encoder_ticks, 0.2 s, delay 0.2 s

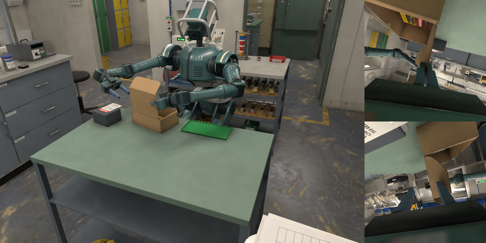R joints 72 38 -57 66 -49 74 -64, 581 -120 171, 2 94 -35, -100 5 7, 56. L joints 86 39 -83 66 -28 70 -75, 570 103 170, -5 -94 -35, 100 -3 -6, 6. Torso joints 252. Base. Camera 1467 1011 706, -69 -56 -45, -62 78 -3
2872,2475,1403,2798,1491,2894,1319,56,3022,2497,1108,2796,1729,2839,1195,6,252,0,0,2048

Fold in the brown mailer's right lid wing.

2887,2410,1371,2809,1492,2860,1333,43,3022,2501,1106,2806,1726,2824,1203,0,252,0,0,2048
